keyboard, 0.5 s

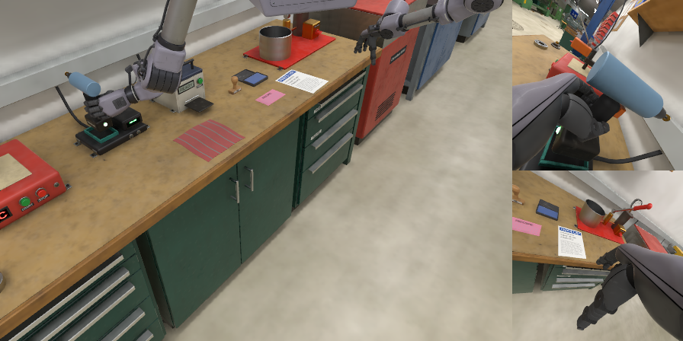R 431 637 1430, 0 100 0, -31 0 95, 96, tips 15 -12 123, 26 105 124, 5 106 125, -16 106 122, -40 102 103. L -583 692 1175, -87 30 39, 40 -2 92, 28, tips 16 -23 125, 22 -65 126, 5 -67 125, -13 -69 122, -31 -63 109. Base. Camera 864, 0 65 76, 100 0 0

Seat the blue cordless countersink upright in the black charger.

L> a2 f4 w2 q2 x15
